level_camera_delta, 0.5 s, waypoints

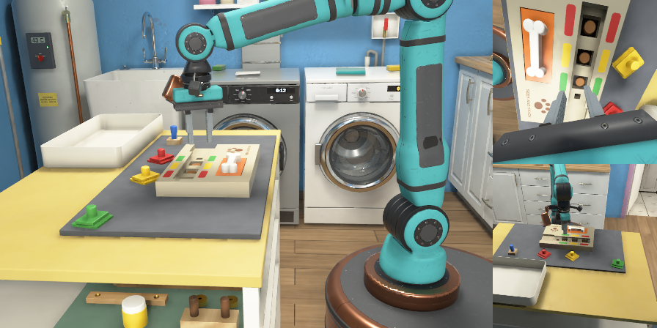R -119 288 1118, 0 100 0, -96 0 -27, 34. Camera 385, -1 30 95, 100 3 0

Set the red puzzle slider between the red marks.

R387516601500435500500
